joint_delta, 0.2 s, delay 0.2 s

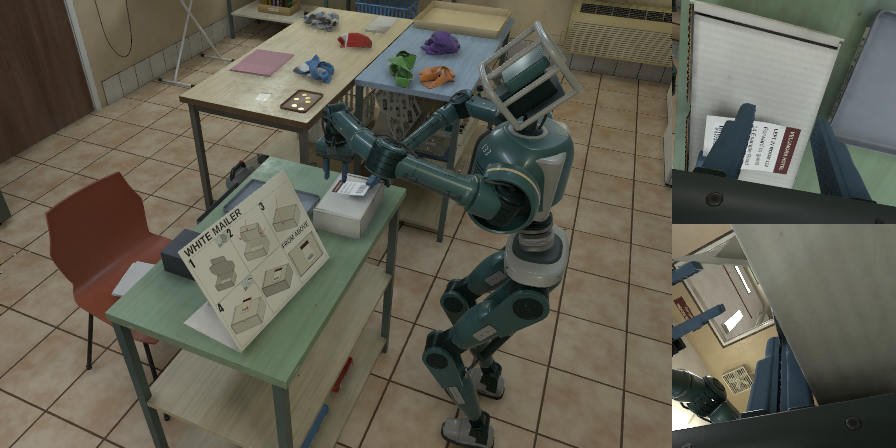R joints 75 46 -105 96 22 34 -31, 474 -25 951, 15 99 -4, -21 -1 -98, 0. L joints 112 16 -111 69 114 -85 -42, 549 91 1030, 0 1 -100, 100 0 0, 45. Torso joints 377. Base. Camera 7 1446 1964, 29 -74 -61, -93 -37 0

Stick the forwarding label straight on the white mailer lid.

R501496497494497506502501 L487470493480502514508455 T502 B500500500
